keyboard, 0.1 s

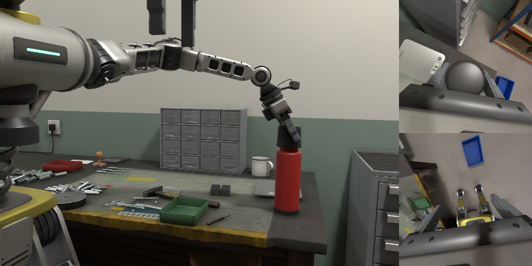R -37 -86 496, 0 100 0, -29 0 -96, 110. L 288 127 1026, 50 87 -2, -2 0 -100, 71. Camera 1112, 0 12 99, 100 -1 0

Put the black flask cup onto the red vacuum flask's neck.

L> f2 x10
